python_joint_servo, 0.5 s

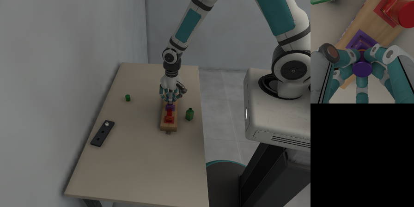R joints 9 31 125 -1 25 -2, 474 -67 101, 0 -1 -100, 99 -12 0, 21, tips 0 -18 146, 17 -6 147, 11 15 147, -11 15 147, -18 -6 146. Torso joints 804. Base. Camera 322 670 771, 22 -69 -68, -96 -29 -2
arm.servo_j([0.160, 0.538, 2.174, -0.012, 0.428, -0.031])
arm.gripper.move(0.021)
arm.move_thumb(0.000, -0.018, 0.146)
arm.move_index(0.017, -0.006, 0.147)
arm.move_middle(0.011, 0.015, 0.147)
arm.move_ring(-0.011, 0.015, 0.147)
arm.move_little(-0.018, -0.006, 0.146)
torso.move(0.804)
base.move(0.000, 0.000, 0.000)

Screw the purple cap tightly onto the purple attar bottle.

arm.servo_j([0.162, 0.544, 2.170, -0.010, 0.427, 1.003])
arm.gripper.move(0.006)
arm.move_thumb(-0.001, -0.006, 0.140)
arm.move_index(-0.001, -0.001, 0.136)
arm.move_middle(-0.001, 0.003, 0.138)
arm.move_ring(0.002, 0.002, 0.137)
arm.move_little(-0.007, -0.004, 0.141)
